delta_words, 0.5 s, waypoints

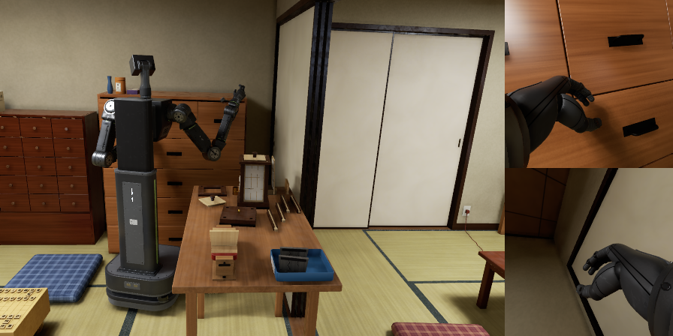R -89 168 2520, -14 -35 93, 73 -67 -15, 27, tips 13 19 104, 20 59 105, 5 59 105, -8 34 56, -18 33 50. L -688 565 2606, 60 56 57, 12 64 -76, 31, tips 12 -17 105, 20 -61 105, 5 -61 105, -8 -34 55, -18 -33 50. Base. Camera 1492, 1 27 96, 100 -4 0

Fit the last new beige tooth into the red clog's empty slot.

R right 131 down 123 near 3 tipnear 30 cw 32 tipright 5 open 1t500500500m500500500l500500500 L right 0 tipaway 0 open 1t500501500i500500500m500500500l500500500 B500500500
